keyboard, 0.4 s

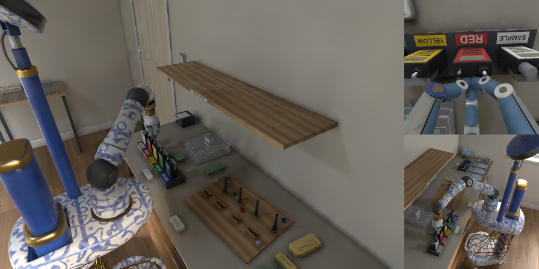R -308 775 1286, 0 100 1, 2 -1 100, 0, tips 0 -5 145, 5 3 146, -5 3 146. Base. Camera 915, -1 51 86, 100 2 0

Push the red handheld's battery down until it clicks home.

> r14 z43 thumb 0 -21 23 index 19 11 38 middle -18 11 38
